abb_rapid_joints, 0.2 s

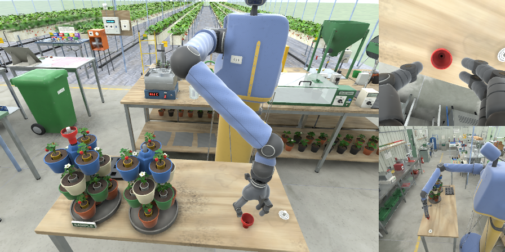R joints 94 -2 -123 80 -58 9 52, 764 160 114, 0 0 -100, -52 86 0, 74, tips 0 -49 176, 15 47 178, -15 47 178. Torso joints 934. Base. Camera 1351 80 895, -79 -28 -54, -33 94 1
MoveAbsJ [93.7,-1.9,-123.3,80.0,-57.7,9.0,52.3], vmax, fine, tool0;
g_MoveTo 74.0;
Set_thumb [0.0,-49.1,176.5];
Set_index [15.2,47.4,177.7];
Set_middle [-15.2,47.3,178.1];
Set_torso [933.6];
Set_base [0.0,0.0,0.0];

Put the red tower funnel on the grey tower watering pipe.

MoveAbsJ [92.5,-2.0,-123.7,79.2,-57.2,8.3,51.8], vmax, fine, tool0;
g_MoveTo 73.7;
Set_thumb [0.0,-49.1,176.1];
Set_index [15.2,47.6,177.6];
Set_middle [-15.2,47.3,178.0];
